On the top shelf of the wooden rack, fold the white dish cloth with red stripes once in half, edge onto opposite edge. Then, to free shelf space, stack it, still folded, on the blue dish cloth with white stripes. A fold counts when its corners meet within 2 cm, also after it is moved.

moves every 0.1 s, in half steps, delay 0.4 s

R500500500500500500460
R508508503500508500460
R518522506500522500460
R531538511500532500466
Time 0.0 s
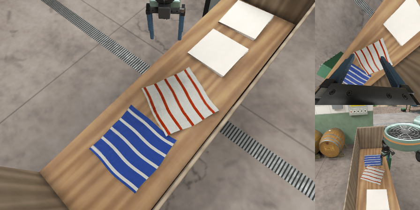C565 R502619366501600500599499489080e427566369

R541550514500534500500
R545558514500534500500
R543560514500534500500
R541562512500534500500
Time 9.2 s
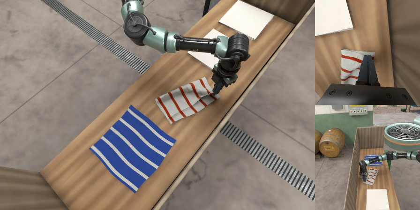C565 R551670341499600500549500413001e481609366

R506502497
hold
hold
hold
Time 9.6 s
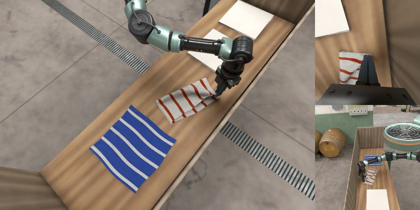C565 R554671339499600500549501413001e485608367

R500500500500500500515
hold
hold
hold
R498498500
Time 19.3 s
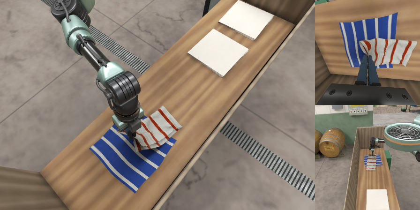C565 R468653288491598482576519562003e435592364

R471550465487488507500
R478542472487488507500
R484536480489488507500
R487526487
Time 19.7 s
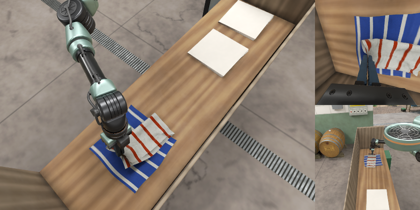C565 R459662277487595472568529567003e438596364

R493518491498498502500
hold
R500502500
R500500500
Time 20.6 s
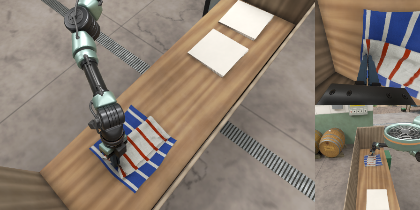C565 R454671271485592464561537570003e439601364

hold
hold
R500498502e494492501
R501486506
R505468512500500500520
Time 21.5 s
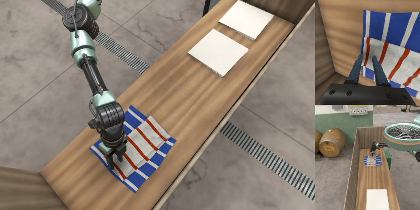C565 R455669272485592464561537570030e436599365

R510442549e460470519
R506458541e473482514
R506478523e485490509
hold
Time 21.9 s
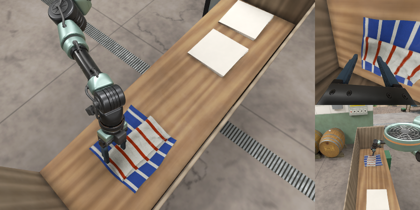C565 R457655281485592464561537570060e426592368

hold
hold
hold
hold
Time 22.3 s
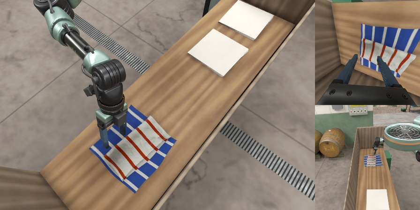C565 R458647288485592464561537570060e422590370

R500500500
hold
hold
hold
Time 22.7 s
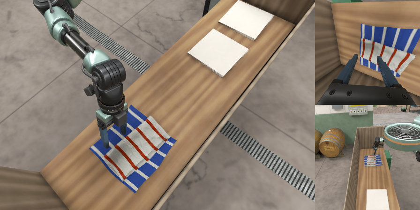C565 R458647288485592464561537570060e422590370

hold
hold
hold
hold
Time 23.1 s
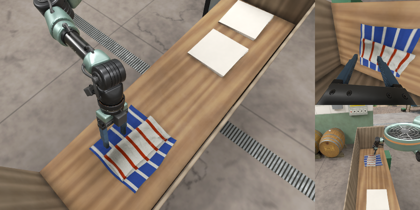C565 R458647288485592464561537570060e422590370

done
